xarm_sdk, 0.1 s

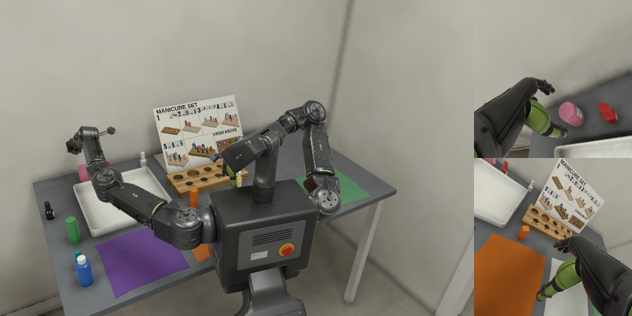R 295 9 185, 0 0 -100, 100 0 0, 96, tips 15 -12 123, 21 106 124, 4 106 125, -13 107 122, -28 104 102. L 712 521 121, 20 9 -98, -89 -40 -22, 84, tips 15 3 124, 23 -94 125, 6 -97 125, -10 -40 66, -21 -39 59. Base. Camera -776 376 967, 81 -29 -51, -31 -95 5
right.set_servo_cartesian([294.9, 9.3, 184.5, -180.0, 0.1, 90.0])
right.set_gripper_position(850)
right.move_thumb(14.9, -12.0, 123.1)
right.move_index(21.1, 105.6, 124.2)
right.move_middle(3.9, 106.3, 125.3)
right.move_ring(-12.6, 106.7, 121.6)
right.move_little(-28.1, 104.3, 102.2)
left.set_servo_cartesian([712.0, 521.4, 121.5, -167.5, -0.1, -65.6])
left.set_gripper_position(745)
left.move_thumb(15.2, 3.5, 124.3)
left.move_index(23.2, -94.3, 125.4)
left.move_middle(5.9, -97.0, 125.3)
left.move_ring(-9.7, -40.0, 65.9)
left.move_little(-21.0, -39.3, 59.5)
base.move(0.0, 0.0, 0.0)

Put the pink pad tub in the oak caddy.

right.set_servo_cartesian([295.1, 9.2, 184.4, -180.1, 0.0, 90.0])
left.set_servo_cartesian([719.7, 523.2, 104.7, -167.5, -0.1, -65.6])
left.set_gripper_position(692)
left.move_thumb(15.1, -0.9, 124.3)
left.move_index(24.2, -92.0, 125.5)
left.move_middle(5.9, -94.4, 125.3)
left.move_ring(-9.7, -39.9, 66.2)
left.move_little(-20.8, -39.1, 60.0)
